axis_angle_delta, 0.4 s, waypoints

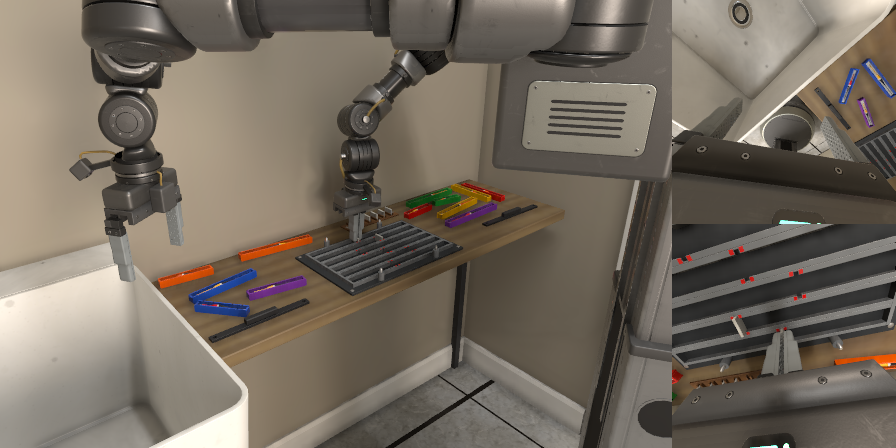R 467 -387 23, 7 -5 -100, 56 83 0, 3. L 608 177 225, 0 0 -100, 0 -100 0, 110. Base. Camera 100 782 597, 31 -86 -41, -94 -33 -2

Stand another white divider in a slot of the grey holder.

right position: 0.0 0.0 0.4; rotation: -0.44 -0.87 -0.24 0.1; gripper: 1.5
left position: 0.0 0.0 0.0
base: 0.0 0.0 0.0
